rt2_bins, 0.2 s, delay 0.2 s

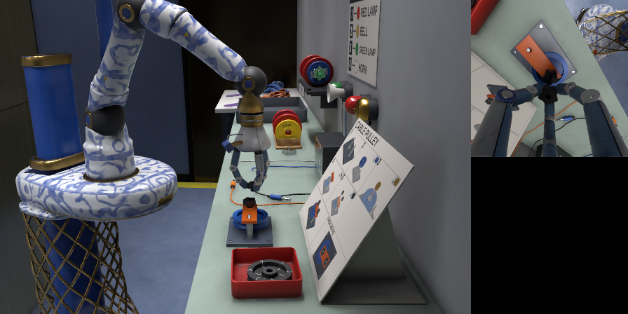R 509 50 970, 0 0 -100, -77 64 0, 25, tips 0 -20 146, 17 10 146, -18 11 146. Base. Camera 1038 -883 1345, -51 82 -27, 85 52 -3

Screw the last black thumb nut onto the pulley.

0 135 109 125 128 129 200 236 128 128 128 128 128 128 128 128 128 128 128 128
